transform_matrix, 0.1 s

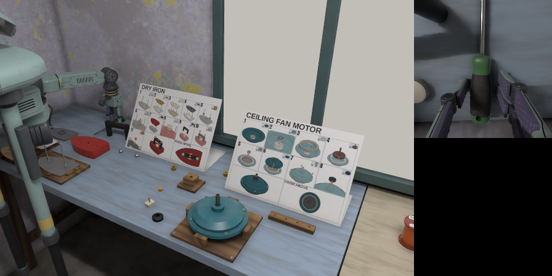R 782 190 800, 0 0 -100, 5 100 0, 46. Base. Camera -387 -1060 1569, 76 45 -47, 51 -86 -2
matrix: -0.999 0.048 -0.003 0.782 0.048 0.999 0.002 0.190 0.003 0.002 -1.000 0.800; gripper: 0.046
base: 0.000 0.000 0.000

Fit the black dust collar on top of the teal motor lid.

matrix: -0.999 0.049 -0.002 0.782 0.049 0.999 0.002 0.190 0.002 0.002 -1.000 0.805
